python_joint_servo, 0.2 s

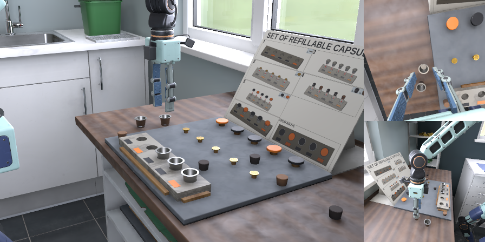R joints -14 45 5 86 -5 50 21, 568 170 74, -1 -1 -100, -1 -100 1, 54. Torso joints 352. Camera -34 -797 424, 53 77 -34, 82 -57 0
arm.servo_j([-0.249, 0.787, 0.087, 1.497, -0.086, 0.870, 0.372])
arm.gripper.move(0.054)
torso.move(0.352)

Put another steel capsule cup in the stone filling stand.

arm.servo_j([-0.254, 0.812, 0.086, 1.493, -0.086, 0.841, 0.377])
